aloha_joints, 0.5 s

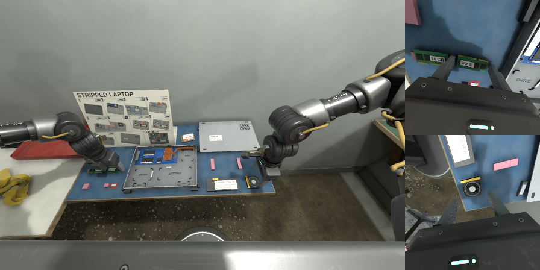R joints 102 31 -126 134 -60 -12 -86, 374 -232 89, 1 0 -100, 100 5 1, 68. L joints 88 60 -116 107 -64 -8 -47, 433 427 23, 0 -1 -100, -4 -100 1, 78. Torso joints 774. Base. Head 0 50. Camera 127 0 643, 64 0 -77, 0 -100 0
[1.530, 1.042, -2.019, 1.859, -1.108, -0.145, -0.822, 0.71, 1.786, 0.533, -2.207, 2.331, -1.054, -0.213, -1.507, 0.62, 0.774, 0.000, 0.000, 0.000, 0.002, 0.877]

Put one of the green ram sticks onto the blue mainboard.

[1.530, 1.040, -2.018, 1.860, -1.109, -0.146, -0.820, 0.56, 1.786, 0.533, -2.207, 2.330, -1.054, -0.213, -1.507, 0.62, 0.774, 0.000, 0.000, 0.000, 0.002, 0.876]
